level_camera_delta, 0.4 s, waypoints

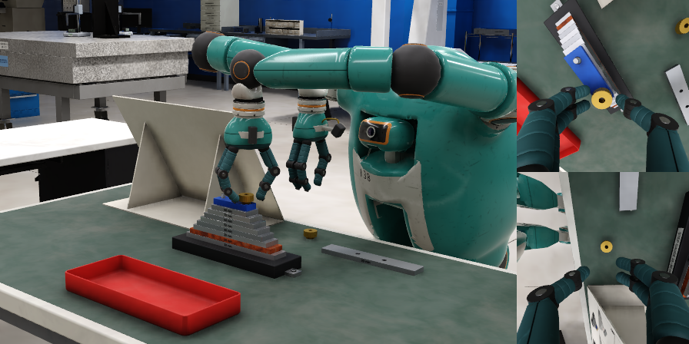R 113 377 1651, 0 100 0, -64 1 -77, 36, tips 0 -27 146, 12 26 147, -12 26 147. L -18 363 1480, -1 100 0, 97 1 24, 35, tips 0 26 146, 12 -25 146, -12 -25 146. Base. Camera 499, 0 21 98, 100 -1 0

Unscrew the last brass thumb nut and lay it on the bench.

R500500500500500500503t500496501i500504501m500504501 L500502500500511500501t500500500i500499500m500499500 B500500500
